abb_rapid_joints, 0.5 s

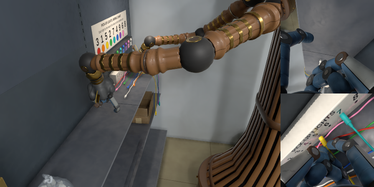R joints 46 50 -82 87 27 -65 -141, 879 -239 1028, 60 1 -80, -80 -3 -60, 0, tips 0 28 137, 10 2 178, 0 -23 93, -11 2 178. L joints 51 78 -94 65 103 -76 -111, 796 375 1103, 0 -39 -92, 53 78 -34, 0, tips 0 -29 136, 54 0 179, 0 22 87, -55 0 179. Torso joints 552. Base. Camera 399 1190 1641, 24 -84 -48, -97 -24 -5
T_ROB_R: MoveAbsJ [45.9,50.3,-81.5,87.3,26.8,-64.8,-141.0], vmax, fine, tool0;
T_ROB_R: g_MoveTo 0.0;
T_ROB_R: Set_thumb [0.0,27.9,137.1];
T_ROB_R: Set_index [9.7,2.4,177.8];
T_ROB_R: Set_middle [0.0,-22.9,92.6];
T_ROB_R: Set_ring [-11.2,2.3,178.4];
T_ROB_L: MoveAbsJ [51.1,77.9,-93.7,65.5,103.5,-76.1,-110.8], vmax, fine, tool0;
T_ROB_L: g_MoveTo 0.0;
T_ROB_L: Set_thumb [0.0,-28.5,136.3];
T_ROB_L: Set_index [54.3,0.1,178.5];
T_ROB_L: Set_middle [0.4,21.6,87.1];
T_ROB_L: Set_ring [-54.7,0.5,178.8];
Set_torso [552.3];
Set_base [0.0,0.0,0.0];

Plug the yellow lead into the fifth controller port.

T_ROB_R: MoveAbsJ [45.7,50.5,-81.3,86.8,26.9,-64.6,-141.0], vmax, fine, tool0;
T_ROB_R: Set_thumb [0.0,34.7,123.9];
T_ROB_R: Set_index [-4.2,0.9,169.4];
T_ROB_R: Set_middle [0.0,-21.9,102.3];
T_ROB_R: Set_ring [3.4,0.1,169.7];
T_ROB_L: MoveAbsJ [51.0,77.9,-93.7,65.3,103.5,-76.2,-110.8], vmax, fine, tool0;
T_ROB_L: Set_thumb [0.0,-32.7,127.5];
T_ROB_L: Set_index [54.7,0.1,178.6];
T_ROB_L: Set_middle [0.4,21.5,91.3];
T_ROB_L: Set_ring [-54.5,0.5,178.7];
Set_base [0.1,0.0,0.0];
